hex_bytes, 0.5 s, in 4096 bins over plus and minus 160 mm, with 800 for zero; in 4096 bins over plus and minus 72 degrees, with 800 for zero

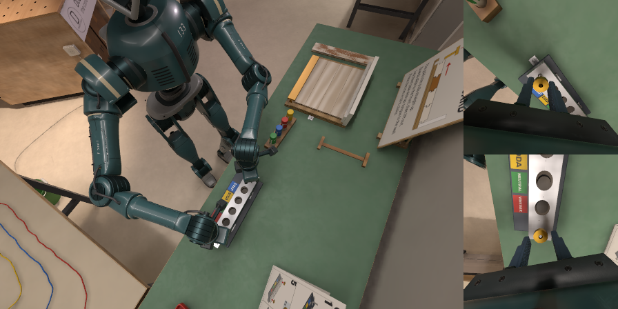R -150 751 52, -1 100 0, 97 1 -24, 42. L -27 738 258, 0 100 0, 13 0 -99, 29. Base. Camera 1663, -12 90 42, 99 13 0

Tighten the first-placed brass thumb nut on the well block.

7FF80389A8008008009F08007F9876800800800DAD800800800
